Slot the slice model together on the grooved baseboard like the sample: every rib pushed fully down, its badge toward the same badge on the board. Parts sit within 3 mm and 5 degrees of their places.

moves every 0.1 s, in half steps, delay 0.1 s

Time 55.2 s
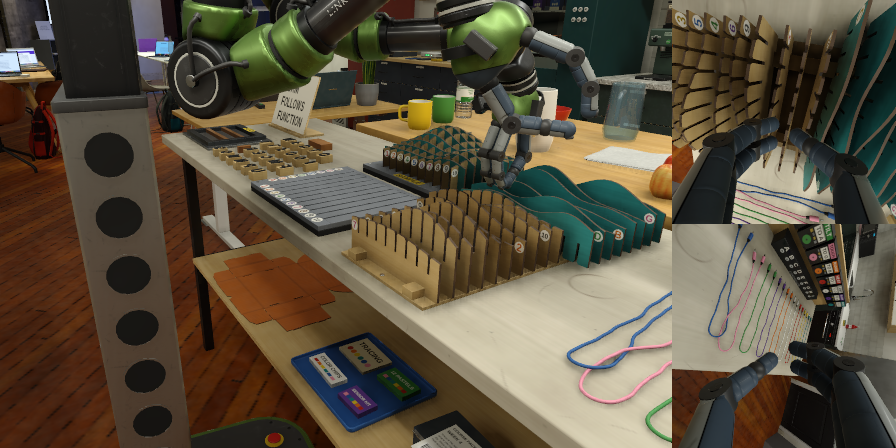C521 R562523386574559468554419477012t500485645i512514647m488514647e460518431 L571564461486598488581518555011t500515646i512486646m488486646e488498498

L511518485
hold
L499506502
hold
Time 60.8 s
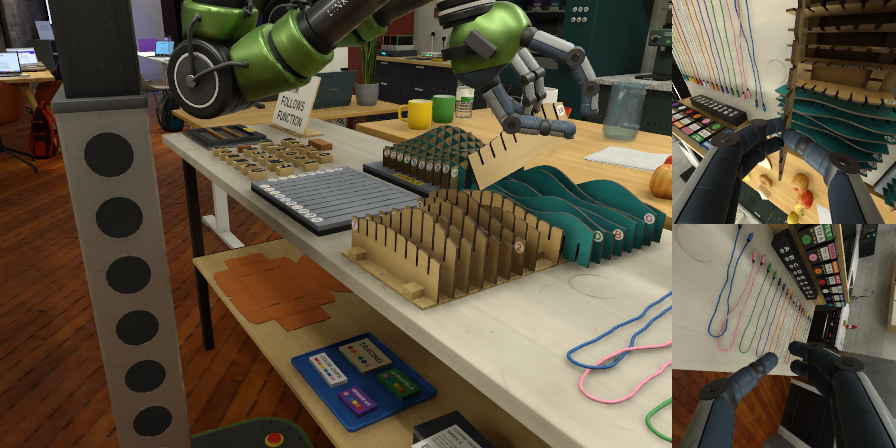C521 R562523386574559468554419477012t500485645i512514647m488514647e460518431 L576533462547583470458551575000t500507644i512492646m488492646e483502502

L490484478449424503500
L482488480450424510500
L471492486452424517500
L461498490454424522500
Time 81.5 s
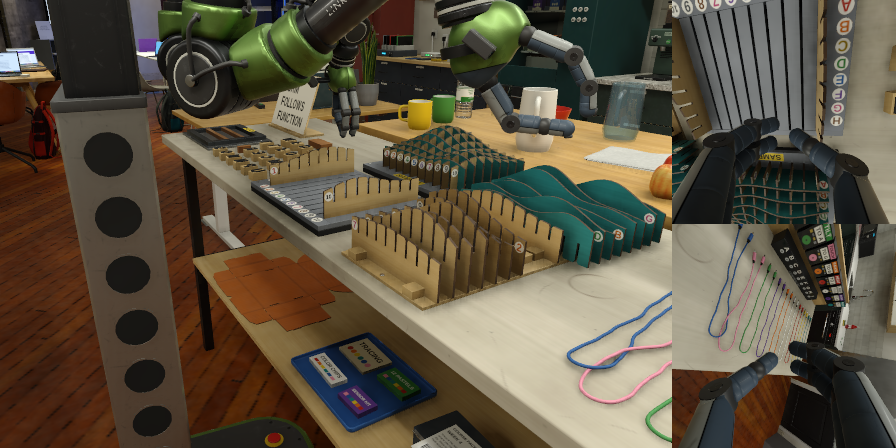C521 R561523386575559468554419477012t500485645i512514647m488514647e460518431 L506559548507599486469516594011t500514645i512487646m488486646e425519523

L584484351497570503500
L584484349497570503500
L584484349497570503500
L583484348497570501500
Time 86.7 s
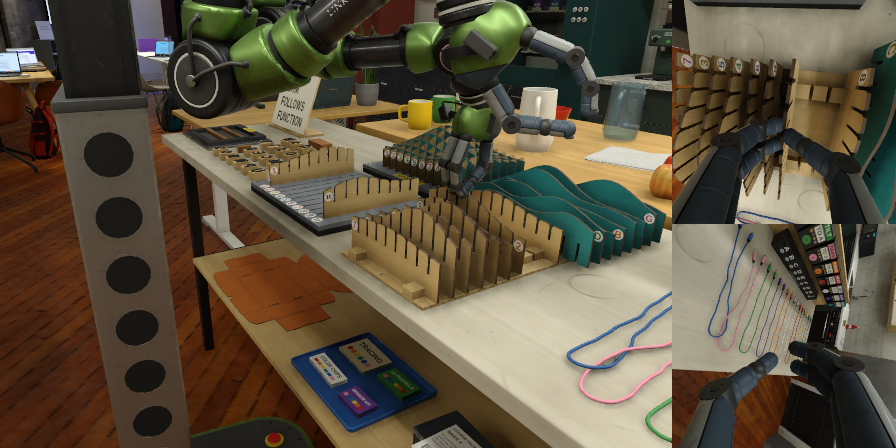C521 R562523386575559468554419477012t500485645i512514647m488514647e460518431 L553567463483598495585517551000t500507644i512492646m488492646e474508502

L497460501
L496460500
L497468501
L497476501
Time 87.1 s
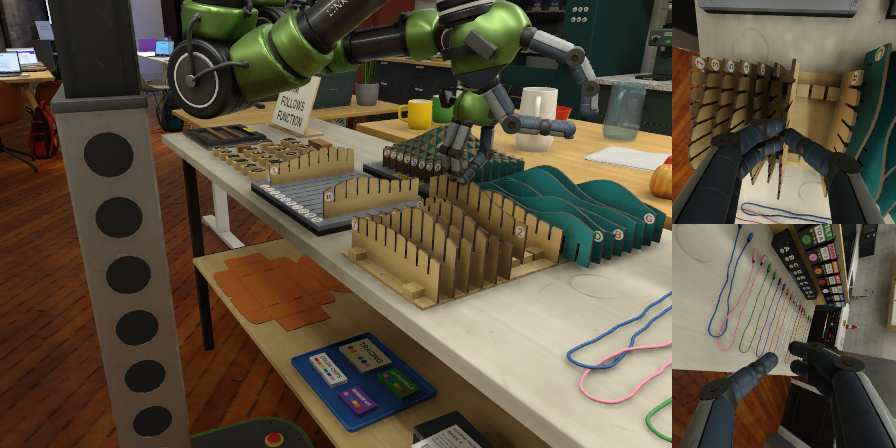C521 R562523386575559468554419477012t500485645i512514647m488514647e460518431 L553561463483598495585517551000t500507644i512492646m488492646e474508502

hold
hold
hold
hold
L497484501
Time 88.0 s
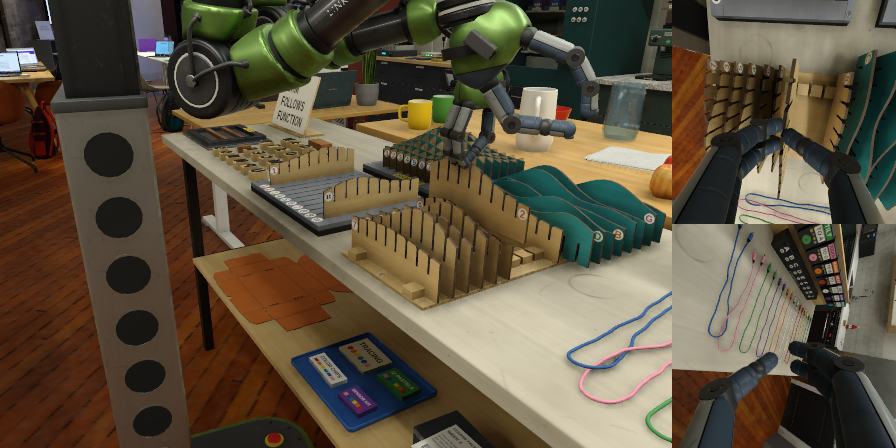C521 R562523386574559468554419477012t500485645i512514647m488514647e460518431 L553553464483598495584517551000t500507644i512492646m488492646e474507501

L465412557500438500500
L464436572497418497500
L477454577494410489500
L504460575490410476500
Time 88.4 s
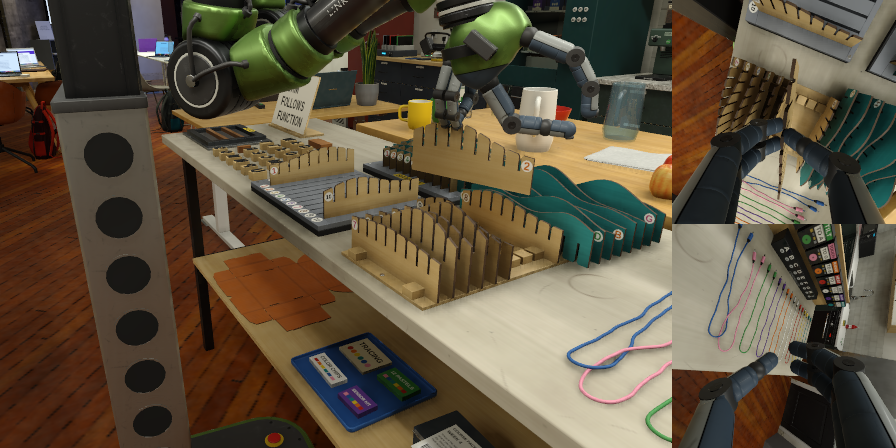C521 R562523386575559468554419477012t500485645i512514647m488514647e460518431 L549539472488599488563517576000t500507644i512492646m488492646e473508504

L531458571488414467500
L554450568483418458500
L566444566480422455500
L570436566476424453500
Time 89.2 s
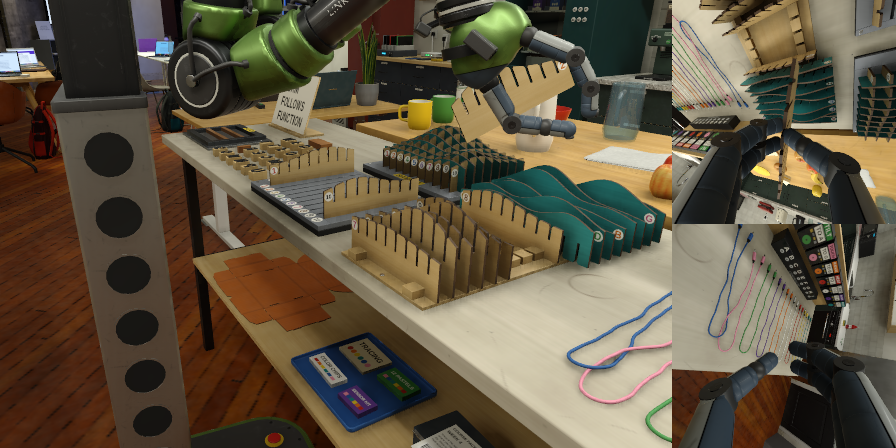C521 R562523386575559468554419477012t500485645i512514647m488514647e460518431 L567521493548585479487531594000t500507644i512492646m488492646e472511512

L539448531445430464500
L528456522441434471500
L518464514436436476500
L508472508431438484500
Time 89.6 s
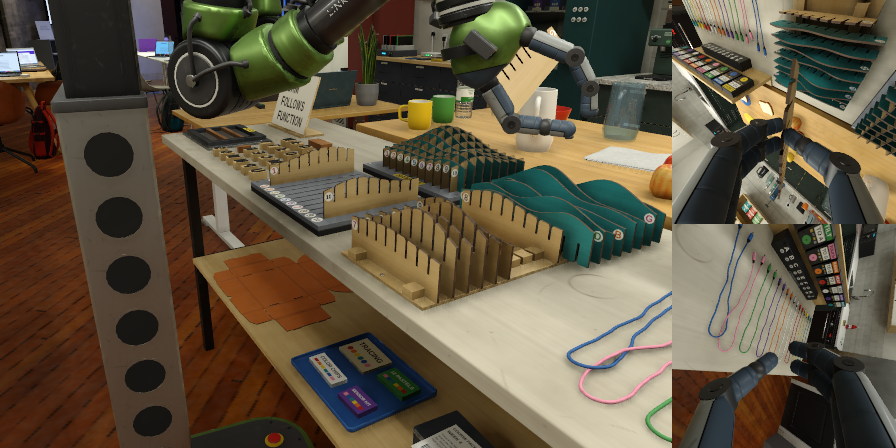C521 R562523386575559468554419477012t500485645i512514647m488514647e460518431 L575512498573565479461565565000t500507644i512492646m488492646e471512516

L499478502428438490500
L491484501427440498500
L481490499427440504500i500522488
L472498499428442511500
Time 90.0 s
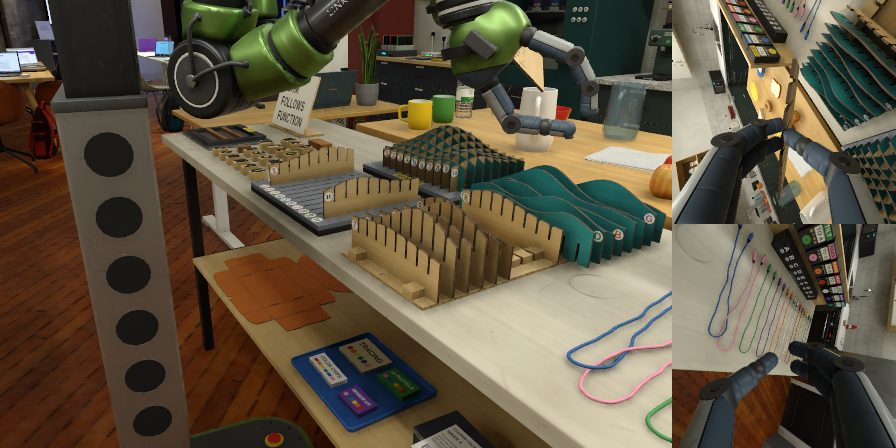C521 R562523386575559468554419477012t500485645i512514647m488514647e460518431 L575509498582555482450583524000t500507644i512492646m488492646e469513518

L463504500428442518500
L455512505432442524500
L443520511433440531500
L433526520437438537500
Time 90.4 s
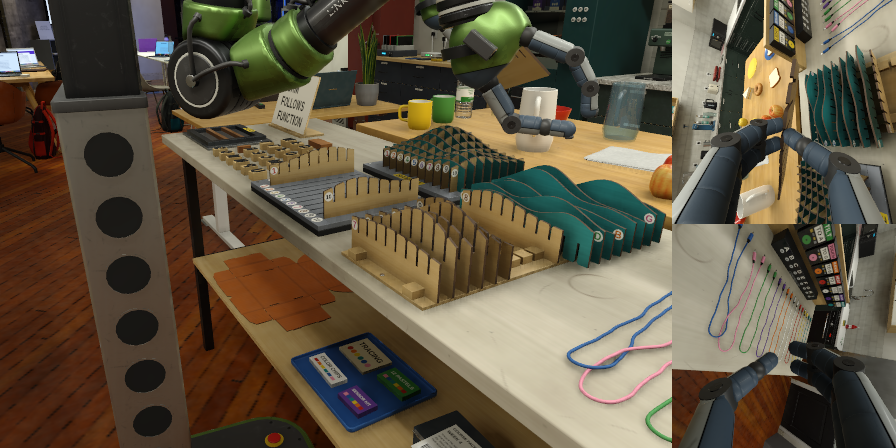C521 R562523386574559468554419477012t500485645i512514647m488514647e460518431 L570510498581557487442577473000t500507644i512492646m488492646e465514520

L422534531442438541500
L409544547449434544500
L399554562457432547500
L387564579467428549500
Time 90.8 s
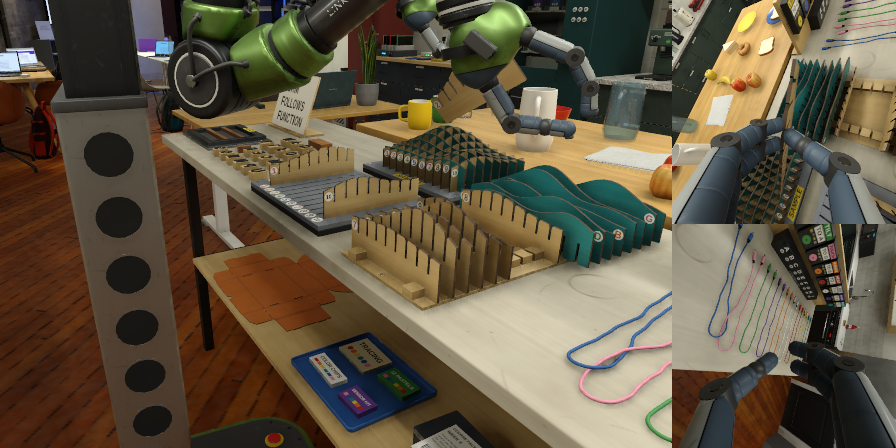C521 R562523386575559468554419477012t500485645i512514647m488514647e460518431 L557517504570571494446548431000t500507644i512492646m488492646e458516523

L381570594473426549500
L375572602481426546500
L373572608486424544500
L370570609491424544500
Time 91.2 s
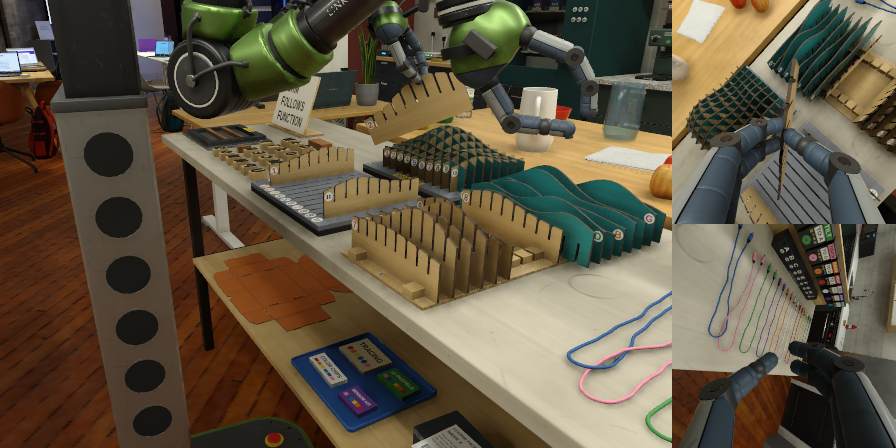C521 R561523386575559468554419477012t500485645i512514647m488514647e460518431 L535530522545589508475522406000t500507644i512492646m488492646e440519526

L370566609492422544500
L373560608493420543500
L377554603492418540500
L386554593493418538500
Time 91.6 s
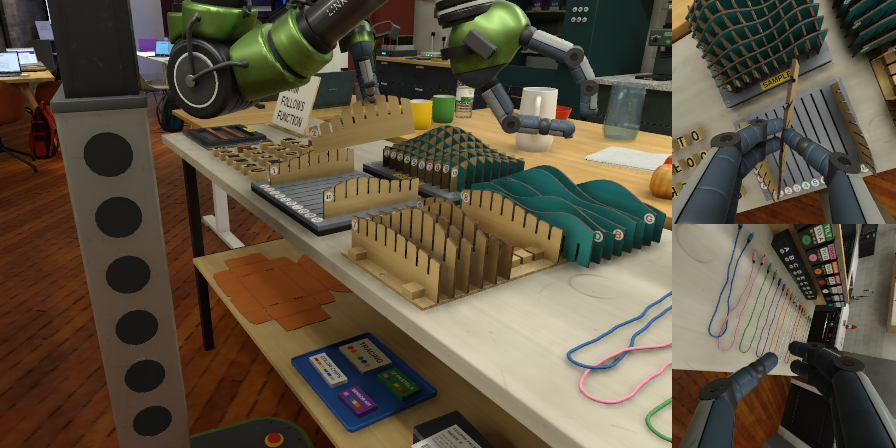C521 R561523386575559468554419477012t500485645i512514647m488514647e461518431 L516539537519597517509515402000t500507644i512492646m488492646e430519524

L396560583494422536500
L423572561495438528500t500478487m500522488
L448582541499458519500
L474578522501478509500
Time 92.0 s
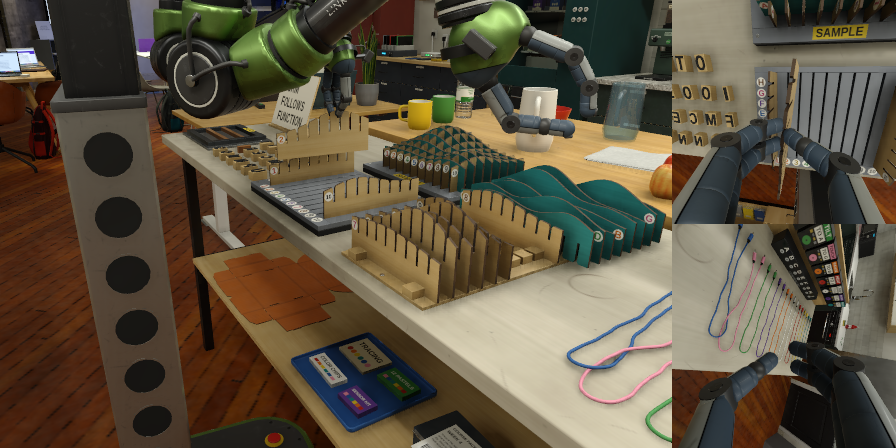C521 R561523386575559468554419477012t500485645i512514647m488514647e461518431 L500550550494599515545516412000t500507644i512492646m488492646e423519519

L488566508
L495546502
L498530499
L498516499500500500500
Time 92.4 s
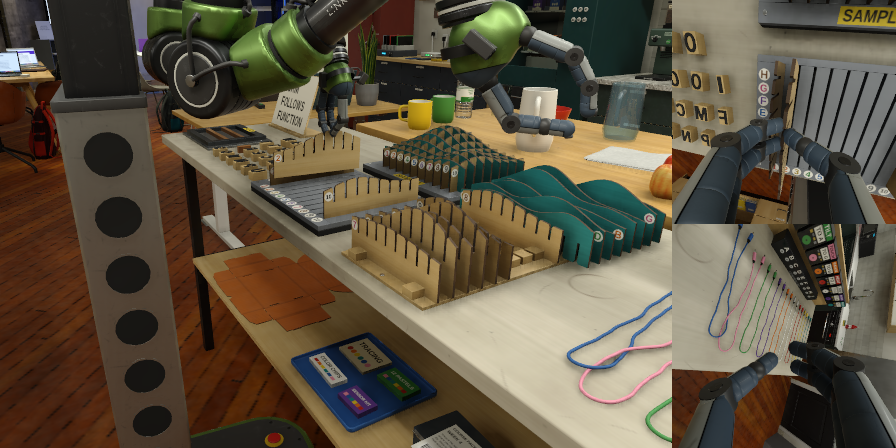C521 R561523386575559468554419477012t500485645i512514647m488514647e461518431 L497561552490598514550517415000t500507644i512492646m488492646e420518517

hold
hold
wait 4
L499498497
hold
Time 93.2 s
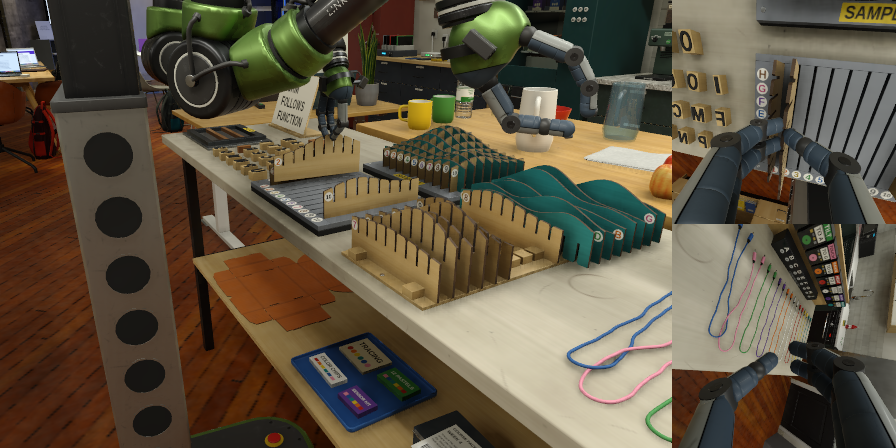C521 R561523386575559468554419477012t500485645i512514647m488514647e461518431 L497562552490598514550517415000t500507644i512492646m488492646e420518517

hold
hold
L498500499
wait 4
L500504500
L500508500
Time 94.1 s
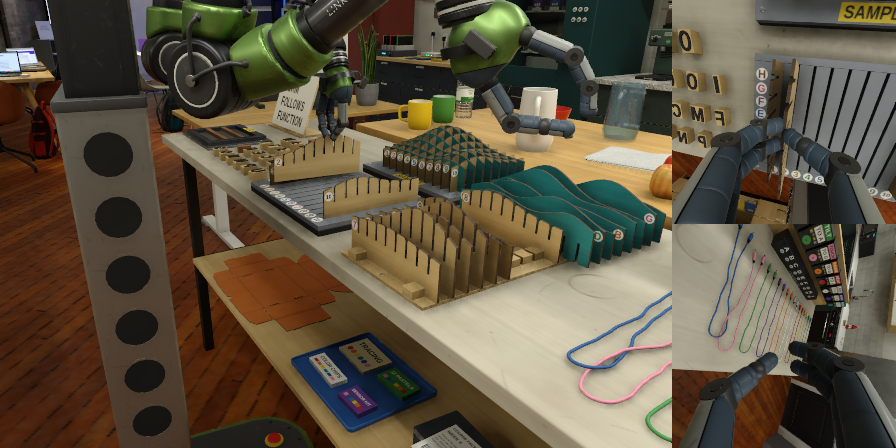C521 R561523386575559468554419477012t500485645i512514647m488514647e461518431 L497562552490598514550517415000t500507644i512492646m488492646e420518517

L500514500
L500514500t500478488
L501514503
L503512503
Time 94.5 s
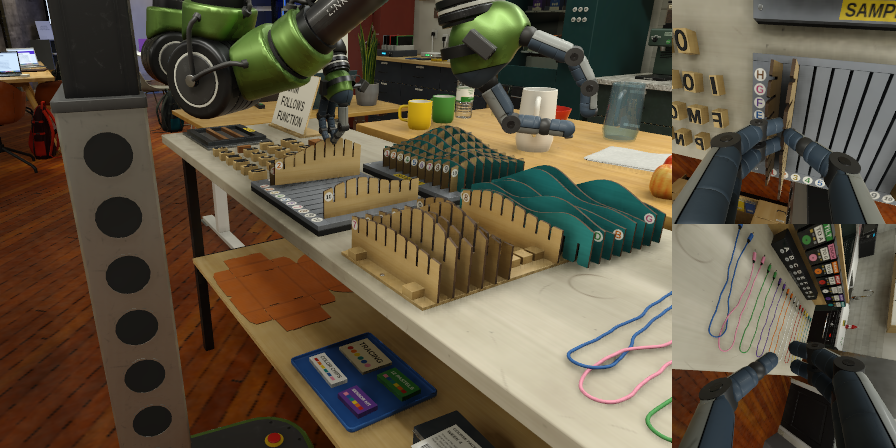C521 R561523386575559468554419477012t500485645i512514647m488514647e461518431 L498564552490598514550517415000t500507644i512492646m488492646e420518517

L501508503502500496500
L496506498503500493500
L493508497
L492510494502500494500
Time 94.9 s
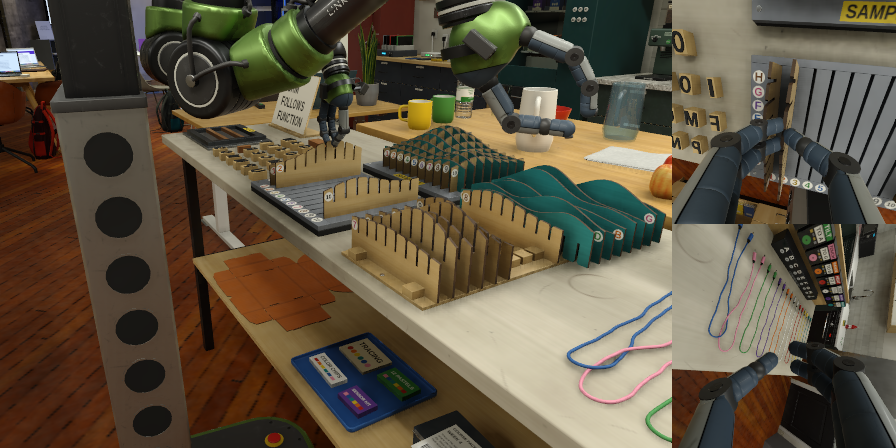C521 R561523386575559468554419477012t500485645i512514647m488514647e461518431 L498566552492599515551517416000t500507644i512493646m488492646e419518517

hold
L496506498
hold
hold
Lt500483491i500517491m500517491
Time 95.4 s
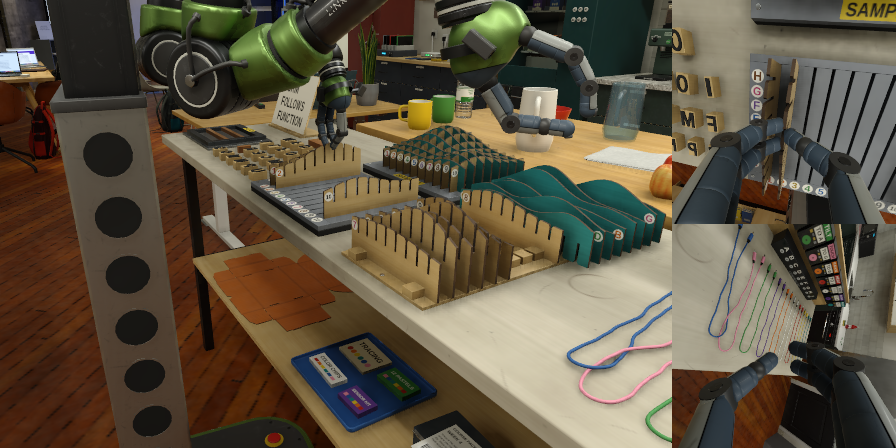C521 R561523386575559468554419477012t500485645i512514647m488514647e461518431 L497567551494599516551517416000t500508645i512492646m488492646e417517515

L498502499t500494498i500506498m500506498
Lt500501500i500499500m500499500
Lt500502500i500498500m500498500
Lt500503500i500497500m500497500
Lt500503500i500497500m500497500
hold
Lt500502500i500498500
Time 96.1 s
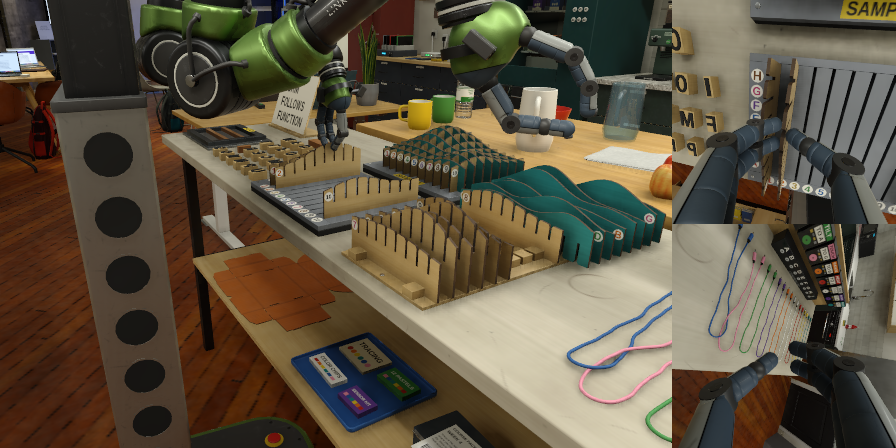C521 R561523386575559468554419477012t500485645i512514647m488514647e460518431 L497567551494599516551517416006t500511645i512489646m488488646e417517515

L498496499t500503500i500498500m500499500
L498488499m500499500
L498476499
L501454492500504500500
L507436477501510498500
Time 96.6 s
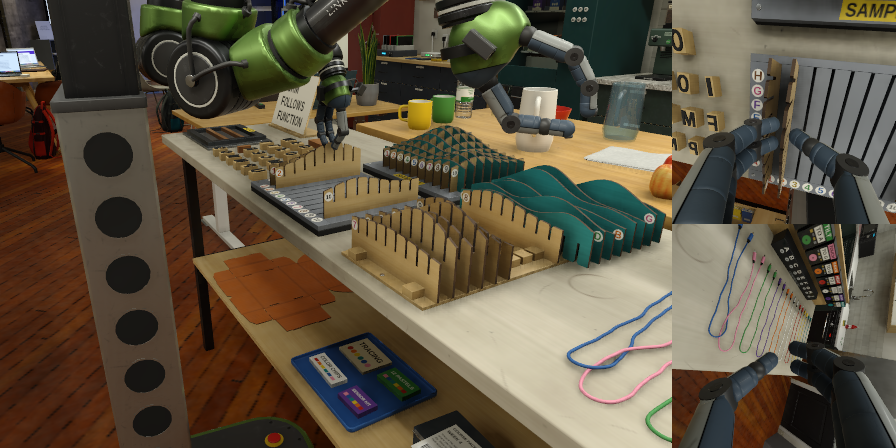C521 R561523386575559468554419477012t500485645i512514647m488514647e461518431 L497566551494599516551517416010t500514645i512487646m488487646e417517515

L522436442502526494500m500499500
L535446406503540493500t500501500
L545466376504554491500
L550480358503562488500
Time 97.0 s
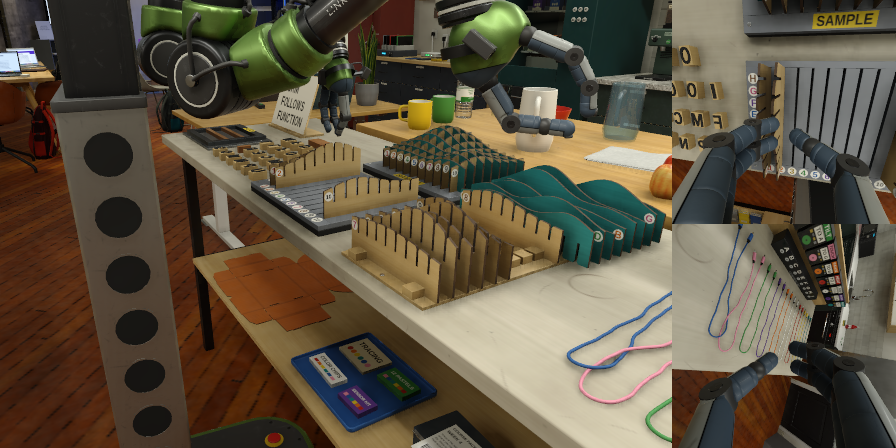C521 R561523386575559468554419477012t500485645i512514647m488514647e461518431 L500556544498598518541517411011t500515645i512486646m488486646e416517518

L552488348501564487500
L552492344499564487500
L550492343499564487500
L547494344497564486500
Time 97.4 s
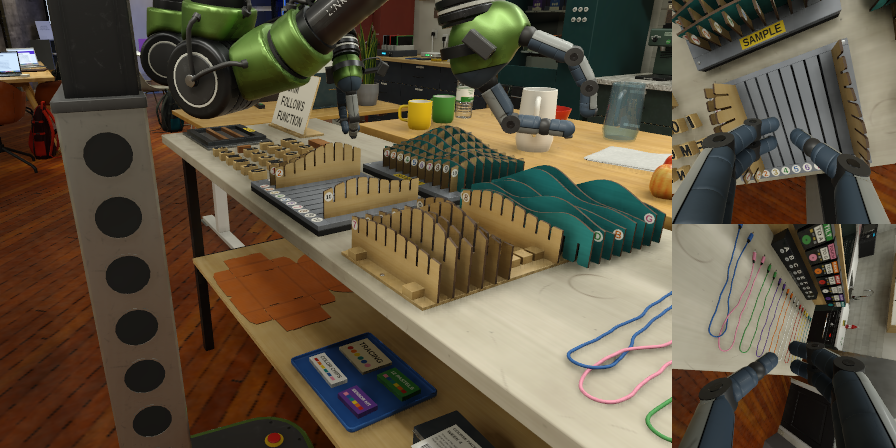C521 R561523386575559468554419477012t500485645i512514647m488514647e460518431 L509553520510598518510517402012t500515645i512486646m488486646e418518525

L545492343497562486500
L544492343495562487500
L540492341494562489500
L538492340492562488500
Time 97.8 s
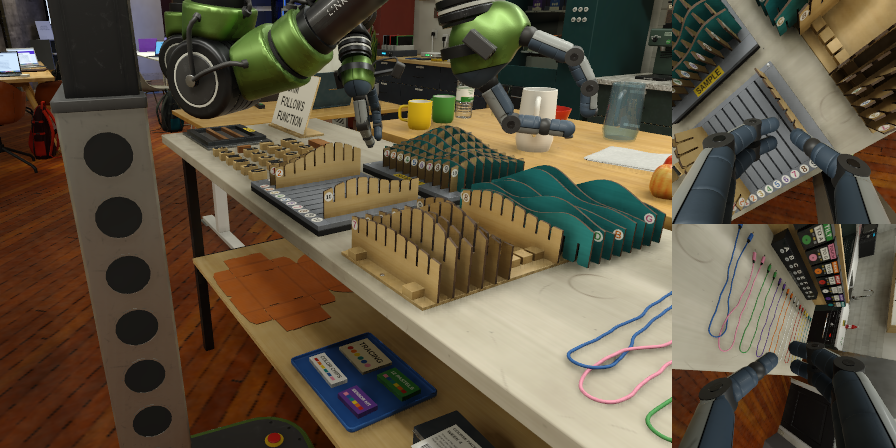C521 R561523386574559468554419477012t500485645i512514647m488514647e461518431 L517552495523597512476518405012t500515645i512486646m488486646e429519527

L534490341491562490500
L532490340491560490500
L527492340491560490500
L523498341491560490500
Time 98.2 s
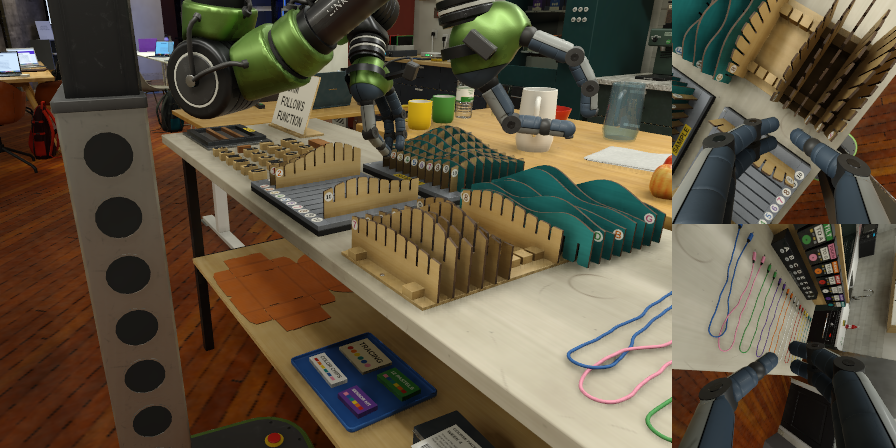C521 R562523386574559468554419477012t500485645i512514647m488514647e460518431 L523551469531595499446517418012t500515645i512486646m488486646e442519521

L517514354490556492500
L513530374490550494500
L508544412493534497500
L502550449494522498500
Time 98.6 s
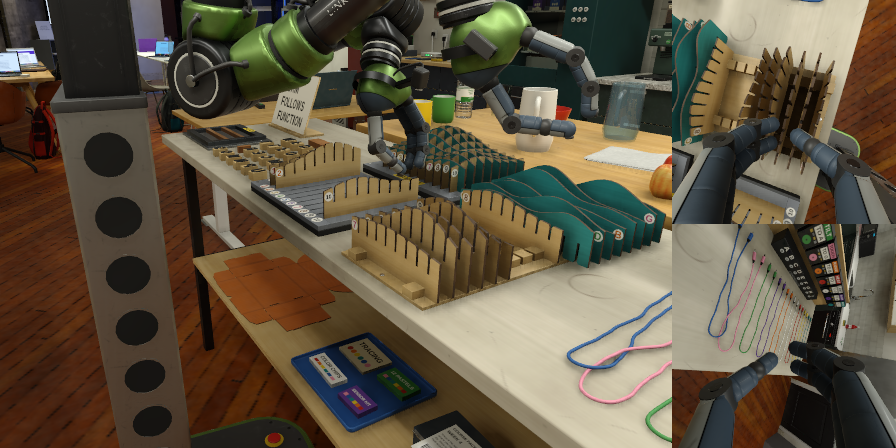C521 R562523386574559468554419477012t500485645i512514647m488514647e460518431 L527553444533593485423517438012t500515645i512486646m488486646e454516512

L498544480
L496532494
L497518501
hold
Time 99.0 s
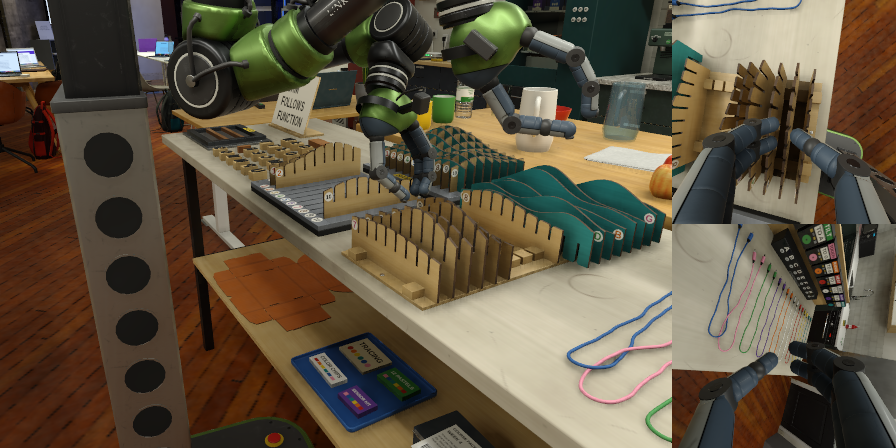C521 R562523386574559468554419477012t500485645i512514647m488514647e460518431 L528560437532593480418516445012t500515645i512486646m488486646e456516509

hold
hold
hold
hold
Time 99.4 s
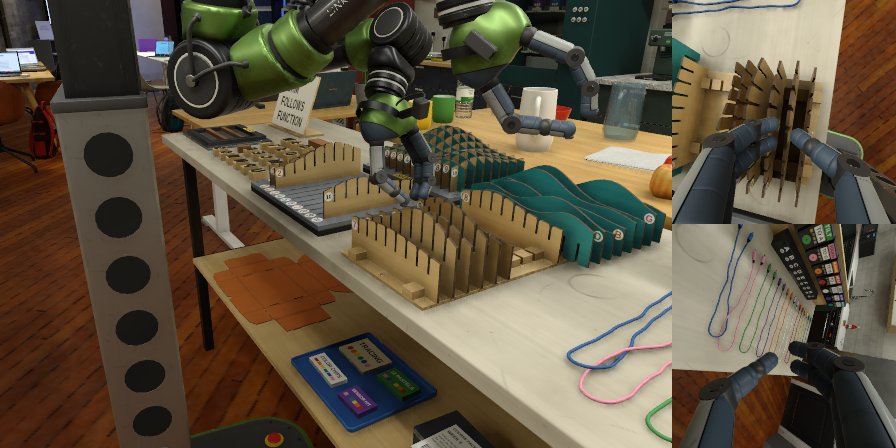C521 R562523386574559468554419477012t500485645i512514647m488514647e461518431 L528561437532593480418516445012t500515645i512486646m488486646e456516509

hold
hold
hold
L497498503
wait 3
L495508502
L495518502
L495526502
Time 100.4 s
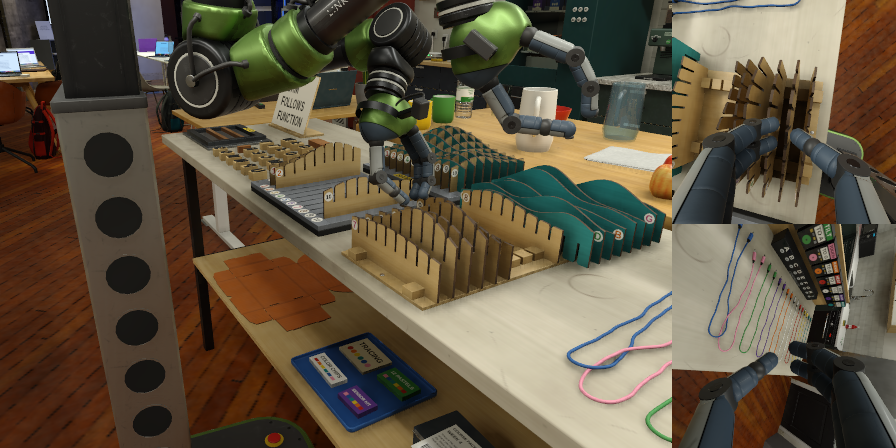C521 R562523386574559468554419477012t500485645i512514647m488514647e461518431 L528562437532593480418516445012t500515645i512486646m488486646e455516510

L495526502
L497520501
L497514501t500498500i500504500m500503500
Lt500497500m500504500
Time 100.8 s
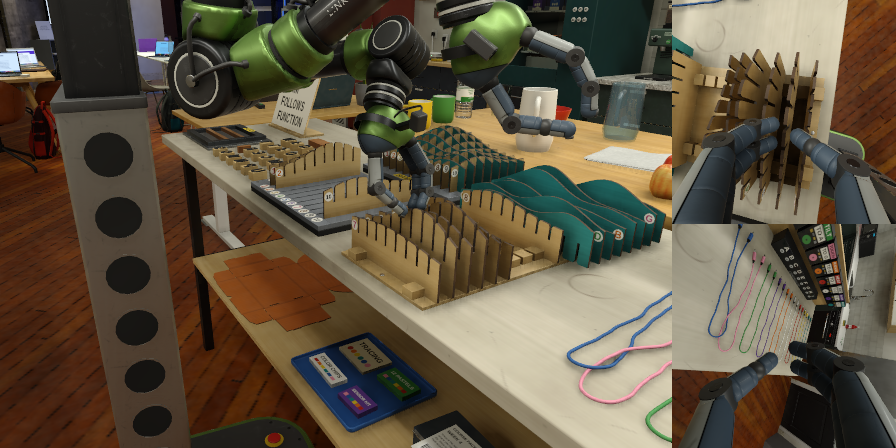C521 R562523386574559468554419477012t500485645i512514647m488514647e461518431 L527566437532593480418516445011t500515645i512487646m488486646e455516510

Li500505500
Lt500497501i500505500m500504500
Lt500497501i500505500m500504500
Lt500496500i500505500m500504500
